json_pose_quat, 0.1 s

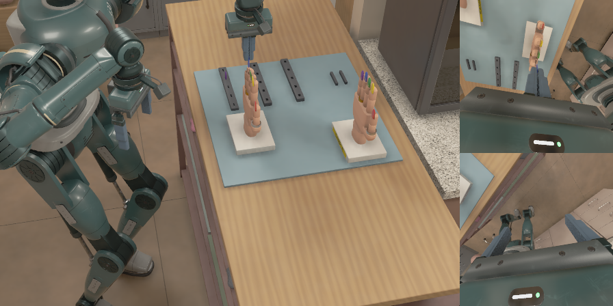R 353 -298 1219, 0 0 -100, 0 -100 0, 110. L 486 97 1161, 1 0 -100, -87 -50 -1, 1. Base. Camera 892 -1263 2215, -23 67 -70, 95 32 0
{"right": {"position": [0.353, -0.298, 1.219], "rotation": [0.002, 1.000, 0.000, 0.002], "gripper": 0.110}, "left": {"position": [0.486, 0.097, 1.161], "rotation": [0.003, -0.865, 0.502, -0.002], "gripper": 0.001}, "base": [0.000, 0.000, 0.000]}

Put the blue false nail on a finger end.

{"left": {"position": [0.486, 0.097, 1.158], "rotation": [0.003, -0.865, 0.501, -0.003]}}
